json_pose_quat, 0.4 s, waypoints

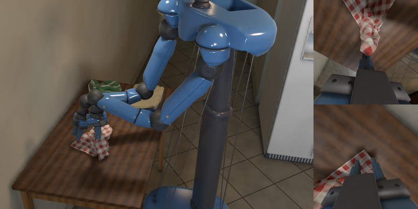R 594 -254 863, 32 -1 -95, 23 -97 9, 35. L 505 -62 984, 0 0 -100, -100 6 0, 2. Base. Camera 721 1301 2041, -30 -79 -54, -94 34 3
{"right": {"position": [0.594, -0.254, 0.863], "rotation": [0.025, 0.979, 0.122, 0.158], "gripper": 0.035}, "left": {"position": [0.505, -0.062, 0.984], "rotation": [0.001, -0.684, 0.729, -0.002], "gripper": 0.002}, "base": [0.000, 0.000, 0.000]}

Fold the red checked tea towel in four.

{"right": {"position": [0.597, -0.252, 0.865], "rotation": [0.055, 0.955, 0.260, 0.134]}, "left": {"gripper": 0.001}}
